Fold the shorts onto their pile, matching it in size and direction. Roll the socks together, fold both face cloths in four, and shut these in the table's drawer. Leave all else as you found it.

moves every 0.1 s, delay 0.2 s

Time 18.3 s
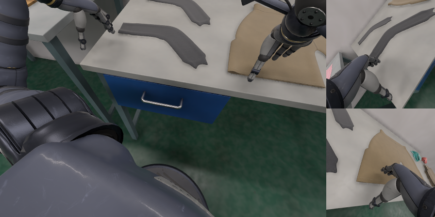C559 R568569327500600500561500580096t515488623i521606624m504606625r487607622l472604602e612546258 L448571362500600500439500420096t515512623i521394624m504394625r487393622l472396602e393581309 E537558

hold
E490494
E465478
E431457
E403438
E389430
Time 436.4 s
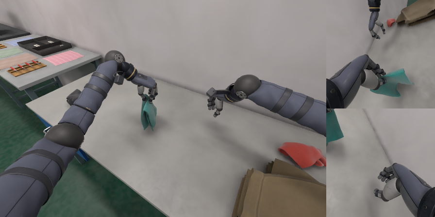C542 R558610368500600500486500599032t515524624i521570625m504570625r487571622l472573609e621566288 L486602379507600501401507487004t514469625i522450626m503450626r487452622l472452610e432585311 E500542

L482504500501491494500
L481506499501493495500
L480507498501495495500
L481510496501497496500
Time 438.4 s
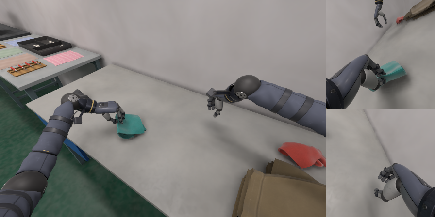C542 R559610368500600500486500599032t515524624i521570625m504570625r487571622l472573609e621566288 L448630370531595510410532471004t513468625i522450626m503449626r487452622l472452610e407608286 E500542

L480513494501500498500
L480513493500500498500
L482511494500500498500
L486510495
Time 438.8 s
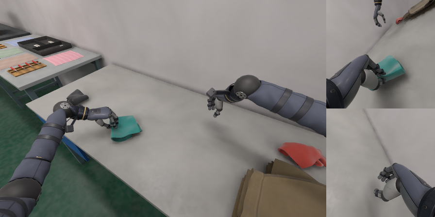C542 R559610368500600500486500599032t515524624i521570625m504570625r487571622l472573609e621566288 L439636368534593511411536471004t513468625i522450626m503449627r487452622l472452610e404610282 E500542

L490507497
L495503498
hold
L500500500
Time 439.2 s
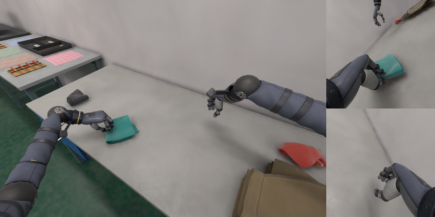C542 R559610368500600500486500599032t515524624i521570625m504570625r487571622l472573609e621566288 L434640366536593511412538471004t513468625i522450626m503449626r487452622l472452610e402610280 E500542

hold
Ll500499500
L500499500500500501500t503486496i498504498m501500498r499494501l499494501
L500499499500500502500t502501499i499488501m500487500r500486501l498481501
L499497499500500503500t502511500i500479501m500479500r499478501l499477500
L498495499499499504500t502514500i499478499m500483499r500478500l501479499
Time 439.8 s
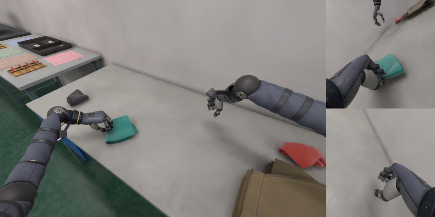C542 R559610368500600500486500599032t515524624i521570625m504570625r487571622l472573609e621566288 L434640366535593511412537471004t513468625i522449626m504448626r487451622l472450610e402610280 E500542

L497491499498499505500i499484498m500488499r501487498l502489499
L496488499498500506500t500504500i499494499r501494498l502495499
L496483499498500508500i500499500
L497479498497500508500r500499500
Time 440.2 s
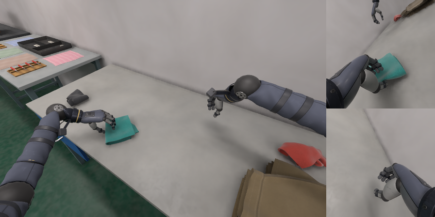C542 R559610368500600500486500599032t515524624i521570625m504570625r487571622l472573609e621566288 L433639365530595510410532470035t515479625i521429626m504429626r487428623l471426610e401609279 E500542

L498475499497500508500
L499474499497500508500
L500478500498500507500
L501485500498500505500
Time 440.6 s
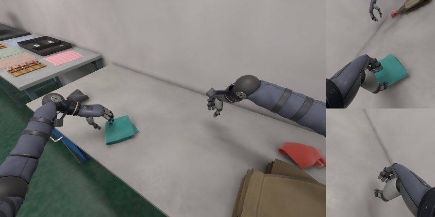C542 R559610368500600500486500599032t515524624i521570625m504570625r487571622l472573609e621566288 L431629365518598506407519469040t515481625i521426626m504425625r488425621l473423609e398604282 E500542

L500493500
L500498500
L500500500
hold
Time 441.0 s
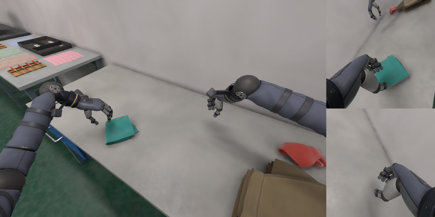C542 R558610368500600500486500599032t515524624i521570625m504570625r487571622l472573609e621566288 L431622364510599504406511469040t515481625i521426626m504425625r488425621l473423609e397601284 E500542

hold
hold
hold
L501500500
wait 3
L505499502500500502500t500494500i500505500m500505500r500505500l500505500
L510499505499499504500
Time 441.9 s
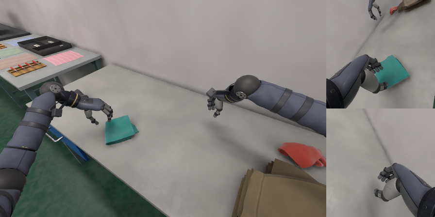C542 R558610368500600500486500599032t515524624i521570625m504570625r487571622l472573609e621566288 L431622365510599504406511469040t515481625i521426626m504425625r488425621l473423609e397601284 E500542

L516499508498498505500t500499500i500502500m500502500r500505500
L521498511497498507500t500495499i500503500m500501500r500502500
L524499512497497508500t499500500i500501500
L524499512497497508500t500493498i500504499m500502499
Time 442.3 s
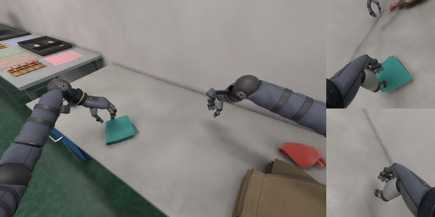C542 R559610368500600500486500599032t515524624i521570625m504570625r487571622l472573609e621566288 L436622367504600501406504467032t515477625i521430626m504429625r488430621l473428609e399600287 E500542

L523499511497497509500t500501500i501500500m500502500
L523499511497497509500i500499500
L523500511496497509500
L523501511496497510500
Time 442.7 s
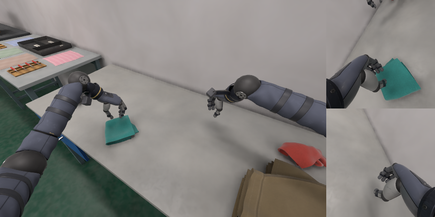C542 R559610368500600500486500599032t515524624i521570625m504570625r487571622l472573609e621566288 L446622372490599496408490463026t515473624i521432625m504431625r488431621l473428609e407596296 E500542

L523505511496498511500
L521509510496500511500
L519514508496500510500
L516518507496500510500
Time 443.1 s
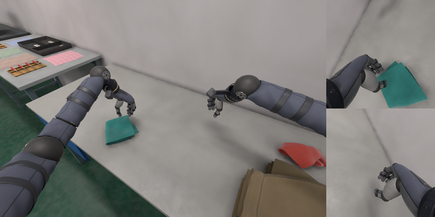C542 R558610368500600500486500599032t515524624i521570625m504570625r487571622l472573609e621566288 L454623376477597489412475461029t515475624i521431625m504431625r488431621l473428609e418591304 E500542

L512521505496500510500
L507522503496500510500
L501523500497500508500
L496522498499500505500
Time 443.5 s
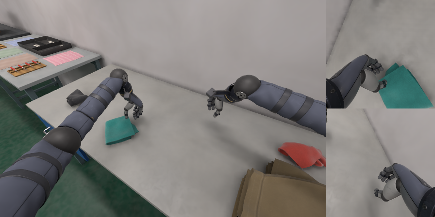C542 R558610368500600500486500599032t515524624i521570625m504570625r487571622l472573609e621566288 L461632379460590482418456463029t515475624i521431625m504431625r488431621l473428609e429587310 E500542

L493517496500500503500
L493510496
L496504498
hold
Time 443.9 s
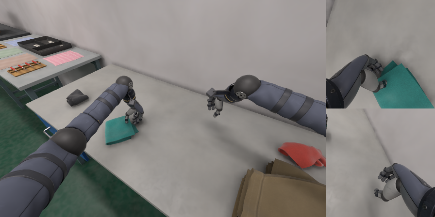C542 R558610368500600500486500599032t515524624i521570625m504570625r487571622l472573609e621566288 L459640378454586480421450464029t515475624i521431625m504431625r488431621l473428609e433589310 E500542

L500500500
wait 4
L499500500
hold
hold
